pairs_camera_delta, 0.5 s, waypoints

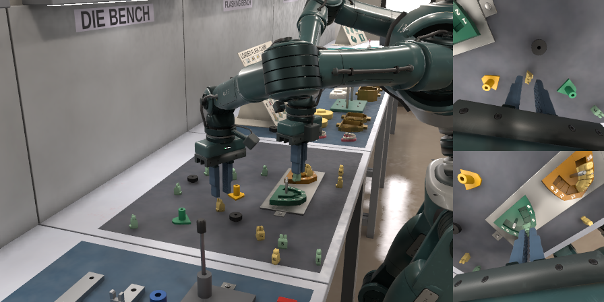R 171 40 1143, 1 95 33, 73 -23 64, 6. L -12 88 1095, 1 95 33, -78 21 -59, 22. Base. Camera 1355, -1 -95 -33

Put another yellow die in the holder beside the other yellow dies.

R: position x=+0 y=+8 z=+4 rotation rx=-0.2 ry=+0.1 rz=-0.1 grip=-6 | L: position x=-1 y=+7 z=+3 | base forward=+0 left=+0 turn_left=+0.0
